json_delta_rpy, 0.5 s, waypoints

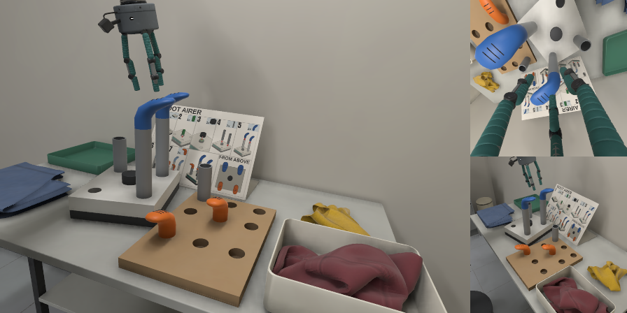R 649 -101 361, 21 -10 -97, -36 92 -17, 66. Base. Camera -56 -584 430, 91 28 -30, 32 -94 8

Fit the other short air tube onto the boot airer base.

{"arm": {"position": {"x": -8.8, "y": -129.7, "z": -20.0}, "rotation": {"roll": 11.2, "pitch": -1.1, "yaw": -12.7}}, "base": {"forward": -0.1, "left": 0.0, "turn_left": 0.0}}
